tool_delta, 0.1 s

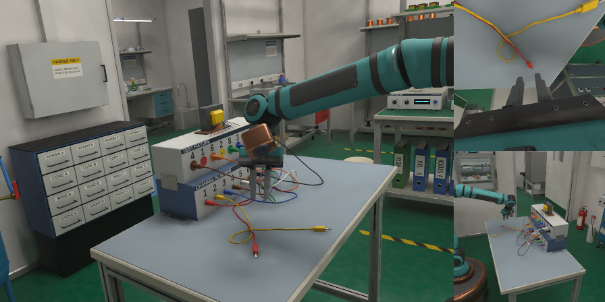R 54 357 870, -14 88 -46, 96 0 -28, 24. Camera 481, -2 26 97, 100 9 0

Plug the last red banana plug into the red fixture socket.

R467493557485501475500
